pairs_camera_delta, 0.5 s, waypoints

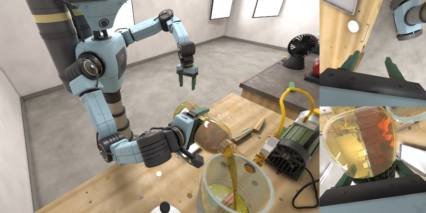R 133 58 529, 70 -20 68, -16 89 43, 96. L 158 -118 931, 10 83 55, -74 -31 60, 72. Camera 636, -4 -80 -60

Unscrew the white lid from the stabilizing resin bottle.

R: position x=-2 y=-6 z=-3 rotation rx=+3.3 ry=-0.9 rz=+1.0 grip=-10 | L: position x=+0 y=-1 z=+0 rotation rx=-0.1 ry=+0.0 rz=-0.1
